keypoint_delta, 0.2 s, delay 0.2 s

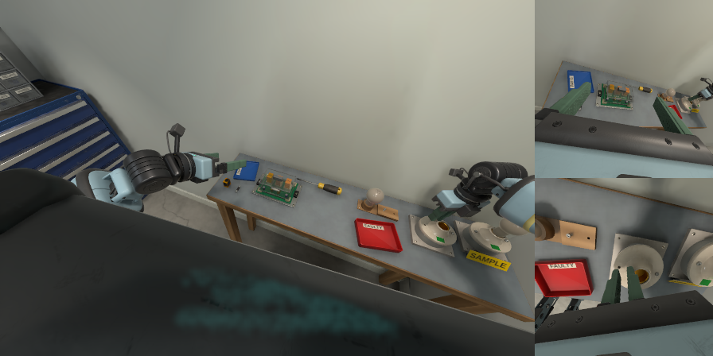R 573 541 298, 0 100 -1, 100 0 2, 13. L -117 361 387, 61 44 66, 79 -28 -55, 110. Base. Camera 641, 0 75 66, 100 0 0

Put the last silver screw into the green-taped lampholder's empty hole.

R419529560508499477491500519 L501500500 B500500500
